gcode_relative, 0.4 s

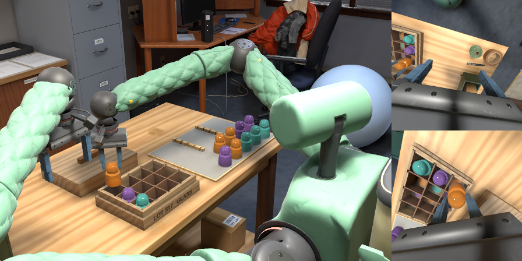R 752 13 156, 0 -1 -100, 73 68 -1, 40. L 611 278 326, 0 0 -100, 0 100 0, 110. Base. Camera -214 875 883, 53 -73 -43, -81 -58 -2

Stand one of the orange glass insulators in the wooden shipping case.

T1 G91 G1 X-0.6 Y0.3 Z-3.8 A0.0 B0.0 C0.0 S30.0
T2 G91 G1 X0.0 Y-0.7 Z0.2
